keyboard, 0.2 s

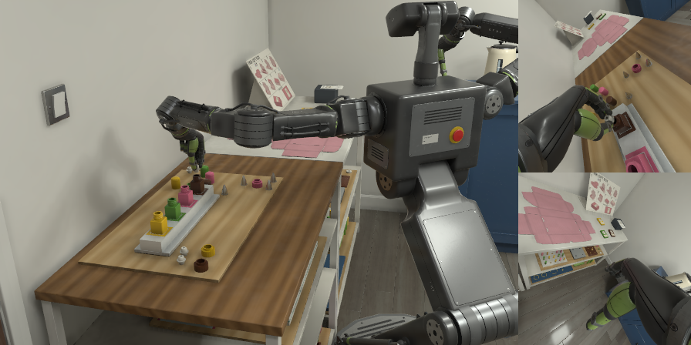R 612 394 1926, 0 100 0, -34 0 94, 96, tips 15 -12 123, 21 106 124, 4 106 125, -13 107 122, -28 104 102. L -208 568 1531, 0 100 1, -27 1 -96, 9, tips 15 -34 124, 24 -57 125, 6 -59 125, -10 -43 56, -22 -41 51. Base. Camera 707, -1 36 93, 100 3 0

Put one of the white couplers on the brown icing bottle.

L> f1 x9
